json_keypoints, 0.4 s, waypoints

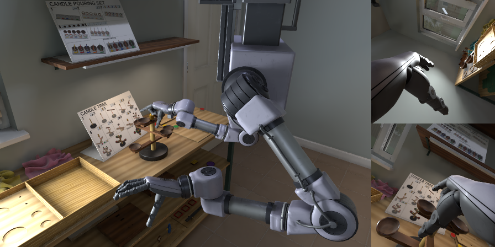R 469 -324 259, 60 -11 -79, 71 -36 60, 70, tips 15 -12 123, 26 105 125, 5 42 78, -11 40 66, -27 38 59. L 314 365 309, 59 53 -61, -77 13 -62, 96, tips 15 12 123, 26 -105 124, 5 -106 125, -16 -106 122, -40 -102 103. Base. Camera 91 900 851, 14 -89 -44, -99 -16 1
{"right": {"points": [396.0, -310.4, 353.6, 436.2, -307.7, 231.9, 500.8, -340.3, 286.1], "thumb": [14.6, -11.8, 123.0], "index": [25.8, 104.7, 124.7], "middle": [5.0, 42.3, 77.7], "ring": [-11.3, 40.4, 66.3], "little": [-27.1, 37.9, 59.1]}, "left": {"points": [244.0, 300.9, 382.6, 269.7, 372.5, 273.2, 359.0, 357.2, 345.6], "thumb": [15.0, 12.0, 123.1], "index": [25.9, -105.4, 124.4], "middle": [5.0, -106.2, 125.3], "ring": [-16.1, -106.4, 121.7], "little": [-39.7, -102.0, 103.2]}, "base": [0.0, 0.0, 0.000]}

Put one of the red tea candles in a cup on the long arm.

{"right": {"points": [393.2, -324.0, 365.3, 435.3, -322.2, 245.7, 494.2, -352.7, 294.1], "thumb": [14.8, -5.2, 124.8], "index": [24.8, 99.2, 125.9], "middle": [5.0, 44.0, 73.9], "ring": [-11.4, 40.4, 66.4], "little": [-27.4, 37.8, 59.2]}, "left": {"thumb": [15.0, 11.9, 123.1]}, "base": [0.0, -0.3, 0.000]}
